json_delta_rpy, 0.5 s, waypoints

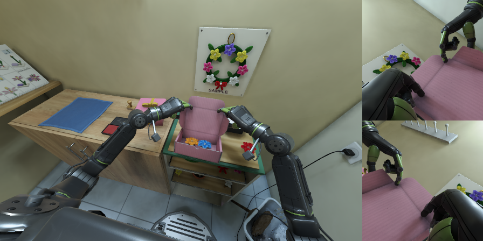R 526 -75 969, 62 45 -65, 33 60 73, 32, tips 15 14 125, 15 79 125, 6 44 74, -9 41 66, -21 40 59. L 529 92 965, 61 -46 -65, -31 61 -73, 30, tips 15 -15 124, 15 -78 125, 6 -44 74, -10 -40 66, -21 -39 60. Base. Camera 101 19 1345, 69 16 -71, 22 -97 0

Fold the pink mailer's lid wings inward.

{"right": {"position": {"x": 11.2, "y": 4.6, "z": 6.0}, "rotation": {"roll": -0.7, "pitch": -14.1, "yaw": 1.0}, "grip": 0.16, "thumb": {"thumb_x": 4.5, "thumb_y": 8.0, "thumb_z": -0.1}, "index": {"index_x": 0.5, "index_y": -0.5, "index_z": 0.2}, "middle": {"middle_x": 0.0, "middle_y": 0.0, "middle_z": 0.1}, "ring": {"ring_x": 0.0, "ring_y": 0.2, "ring_z": 0.0}, "little": {"little_x": 0.2, "little_y": 0.0, "little_z": 0.0}}, "left": {"position": {"x": 8.7, "y": -2.1, "z": 6.0}, "rotation": {"roll": -0.3, "pitch": -14.0, "yaw": 0.5}, "grip": 0.16, "thumb": {"thumb_x": 4.2, "thumb_y": -7.2, "thumb_z": -0.3}, "index": {"index_x": 0.0, "index_y": -1.0, "index_z": 0.0}, "middle": {"middle_x": 0.0, "middle_y": -0.2, "middle_z": 0.2}, "ring": {"ring_x": 0.0, "ring_y": 0.0, "ring_z": 0.1}, "little": {"little_x": 0.2, "little_y": 0.0, "little_z": 0.1}}, "base": {"forward": -0.1, "left": 0.0, "turn_left": 0.0}}
